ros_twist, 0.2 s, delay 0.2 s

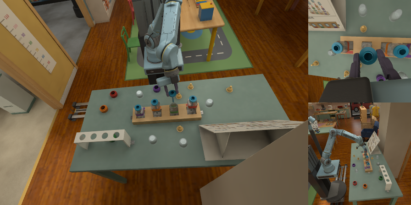R 629 111 214, 45 14 -88, 23 -97 -3, 37. Base. Camera 1086 75 806, -56 -10 -82, 2 99 -13

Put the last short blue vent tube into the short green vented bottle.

twist: {linear: {x: -0.002, y: 0.000, z: 0.000}, angular: {x: 0.00, y: 0.00, z: 0.00}}
gripper: {position: 0.032}
cmd_vel: {linear: {x: 0.000, y: 0.000}, angular: {z: 0.00}}
